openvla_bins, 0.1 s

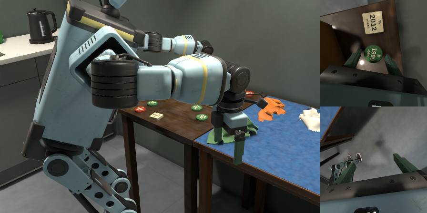R 186 115 894, 4 91 42, 27 39 -88, 110. L 237 -154 1891, -5 78 63, 94 -17 28, 68. Base. Camera 1442, -4 -91 -42

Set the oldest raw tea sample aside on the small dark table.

128 128 128 128 128 128 255 128 130 129 128 128 128 157 128 128 128
